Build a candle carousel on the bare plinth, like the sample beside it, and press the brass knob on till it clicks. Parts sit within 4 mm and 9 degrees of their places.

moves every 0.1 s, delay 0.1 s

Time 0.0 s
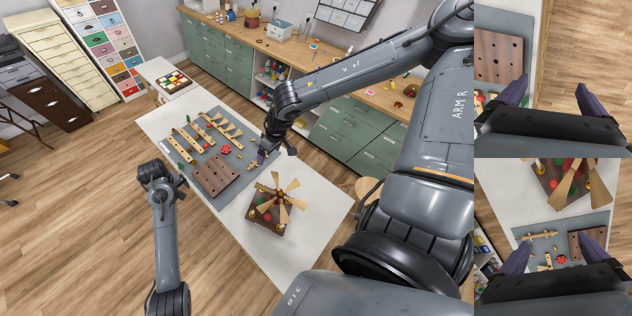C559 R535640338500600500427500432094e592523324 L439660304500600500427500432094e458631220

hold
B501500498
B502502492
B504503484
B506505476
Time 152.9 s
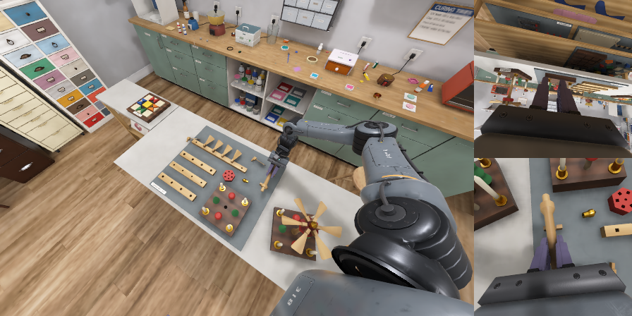C559 R542695341467582452412491546016e603595326 L443682202540564565415500552020e411574114

R502471502511488508500
R500474500510487507500
R495475499511487508500
R492477496511488508500
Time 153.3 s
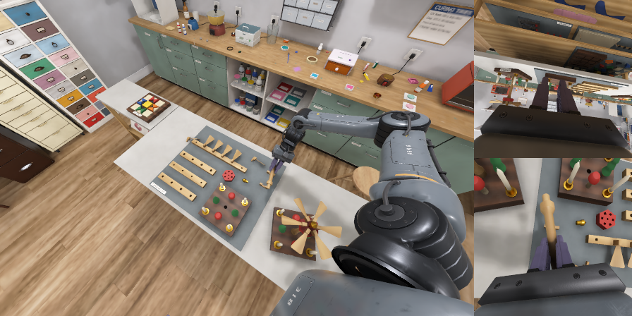C559 R543684342466585459407477529016e611584324 L443682202540564565415500552020e411574114

R492479494511488508500
R489480493510488508500
R487481491510488508500
R484483490511488508500
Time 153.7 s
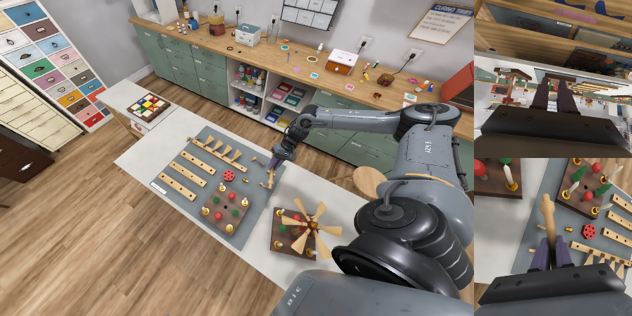C559 R539672339462587468408461503016e617575321 L443682202540564565415500552020e411574114

R483485489511487507500
R482487487511487507500
R480488486511488508500
R479490486510488508500
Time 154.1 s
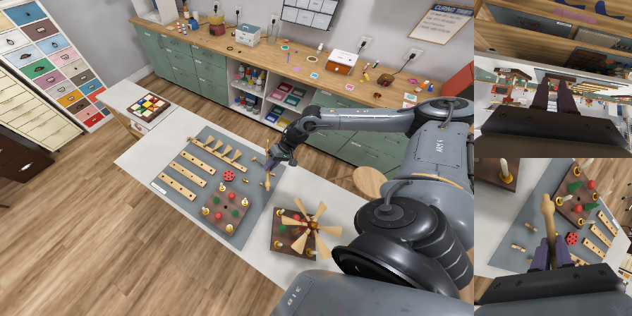C559 R531666334458587475415453477016e619570320 L443682202540564565415500552020e411574114

R478491485510488508500
R476492484511488508500
R477493483511488508500
R476495483511488508500
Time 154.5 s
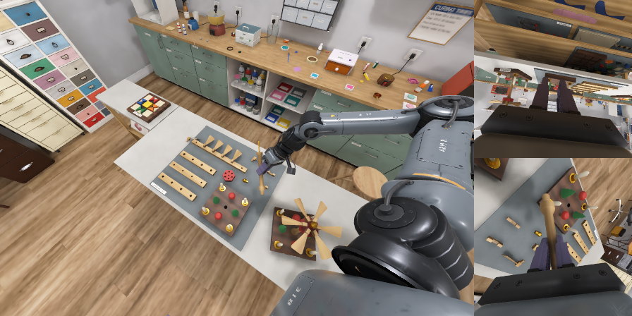C559 R522662328452585481427449454016e619569319 L443682202540564565415500552020e411574114

R475496483511487508500
R475497483511487508500
R475498483511488508500
R476500483511488507500
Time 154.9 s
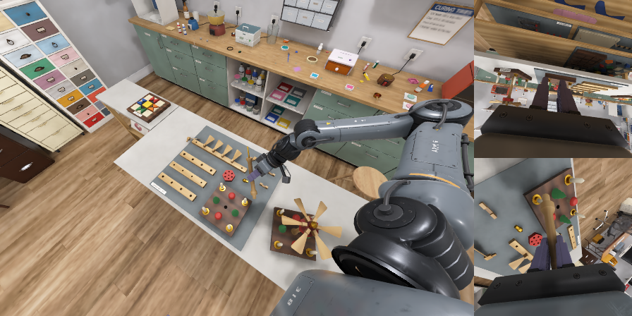C559 R512660321446583485442450436016e618573321 L443682202540564565415500552020e411574114

R476501484511488508500
R476502484511488508500
R477503484511488508500e490515505
R478504485511488507500
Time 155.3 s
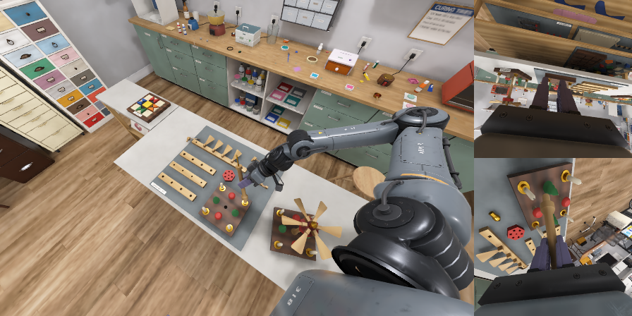C559 R500660313438577488464458417016e614581322 L443682202540564565415500552020e411574114

R479504487511488507500
R481506487511488508500
R482508487511487508500
R484509489511487508500
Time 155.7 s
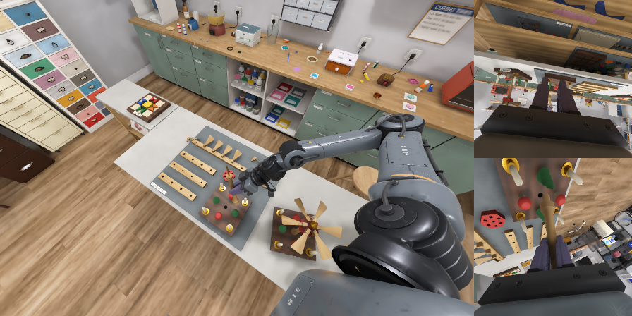C559 R491662306431572488485470406016e610588324 L443682202540564565415500552020e411574114

R485509491511488508500
R488509492511488507500
R490511493510488507500
R492515495510489507500
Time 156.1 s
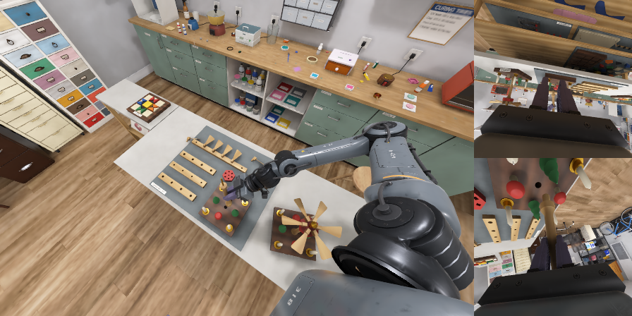C559 R484666302426566486507486401016e606595324 L443682202540564565415500552020e411574114

R494519497509491506500
R497520498505494504500
R499518499
R500513500
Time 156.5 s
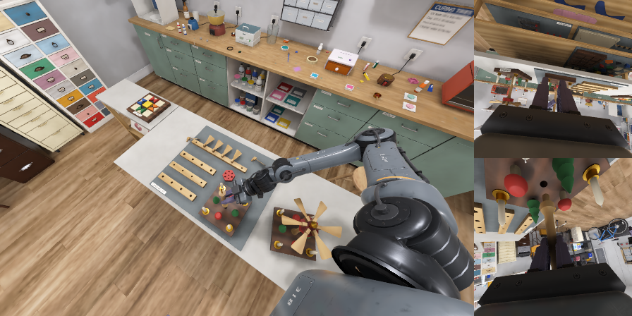C559 R481674300422561483521499402016e604601322 L443682202540564565415500552020e411574114

R500507500
R500502500501500500500
hold
hold
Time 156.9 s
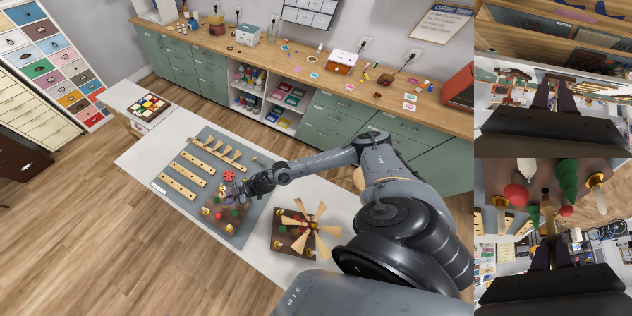C559 R481678300422561483521500402016e603603322 L443682202540564565415500552020e411574114

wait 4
R500501500
R500504500499500500500
R501506500
R501506500
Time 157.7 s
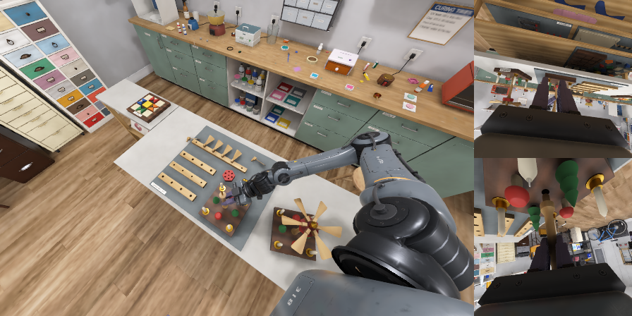C559 R481679300422561483521500402016e603604322 L443682202540564565415500552020e411574114

R500505499
R500505499
R500506500
R500506500
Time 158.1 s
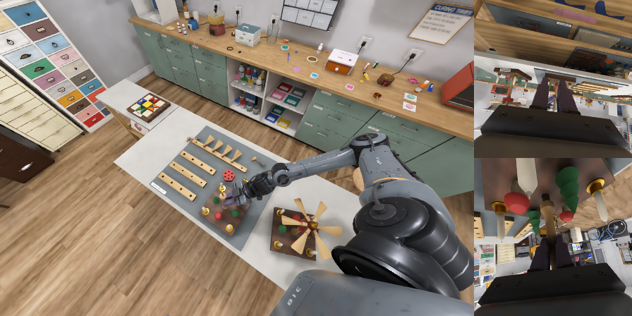C559 R481681300422561483521499402016e603605321 L443682202540564565415500552020e411574114

R500505500
R500505500
R500505500
R500506500
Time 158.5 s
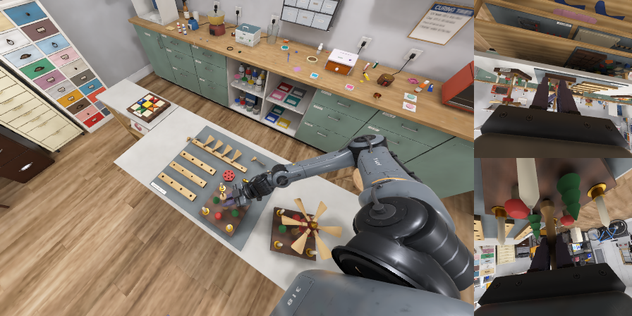C559 R481684300422561483521500402016e602606321 L443682202540564565415500552020e411574114

R500506500
R500505500
R500504500
hold
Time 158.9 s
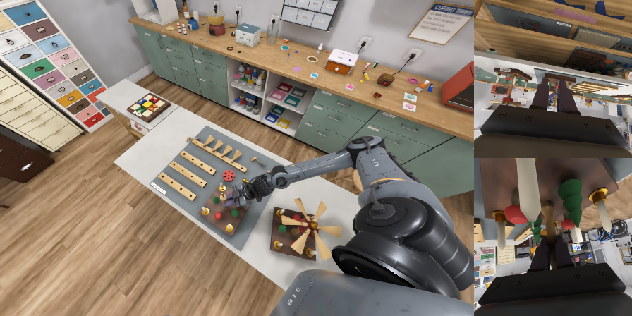C559 R481686300422561483521500402016e602608320 L443682202540564565415500552020e411574114

hold
R500500500
hold
hold
hold
R500500500500500500510
R500500500500500500509
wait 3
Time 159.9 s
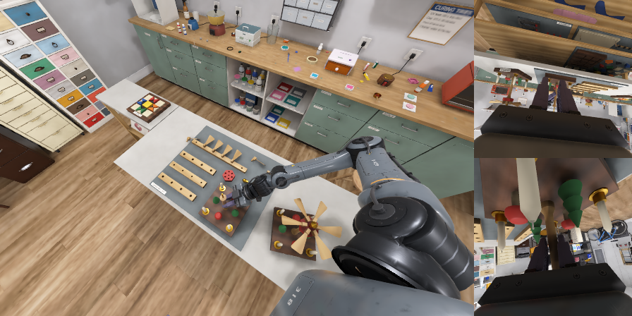C559 R481686300422561483521500402026e602608320 L443682202540564565415500552020e411574114

hold
hold
R504495501
R510488502
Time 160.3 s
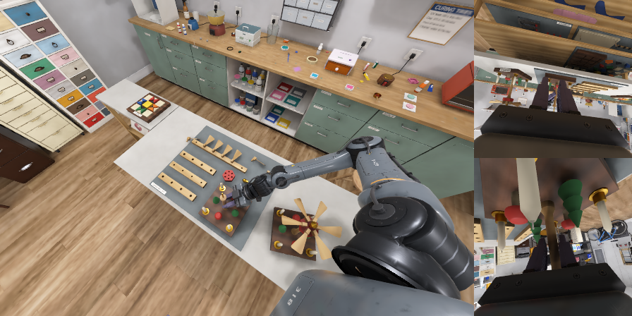C559 R481686300422561483521500402025e602608320 L443682202540564565415500552020e411574114

R516479504
R521471506500500500540
R518478520500503497540
R510492539501507493540
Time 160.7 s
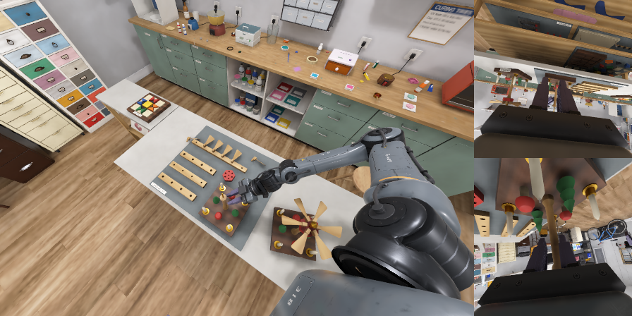C559 R489676303423561483521499402025e608599321 L443682202540564565415500552020e411574114

R502503551501508491540
R500509553501508491540
R501514551501508492531
R502519549501508493500
